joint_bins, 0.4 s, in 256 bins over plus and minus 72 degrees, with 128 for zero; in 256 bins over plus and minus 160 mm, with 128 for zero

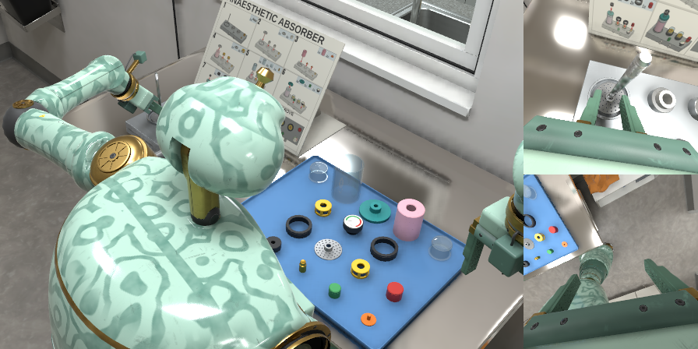R joints 141 61 -95 118 -109 141 -170, 331 -279 361, 0 0 -100, -5 -100 0, 110. L joints 120 111 -121 77 116 -53 -17, 342 731 71, 61 9 -79, 16 -99 0, 32. Torso joints 356. Base. Camera -208 -497 993, 44 61 -66, 81 -58 0

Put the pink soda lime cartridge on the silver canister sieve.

128 128 128 128 128 128 128 255 120 133 161 138 128 98 148 74 128 128 128 128
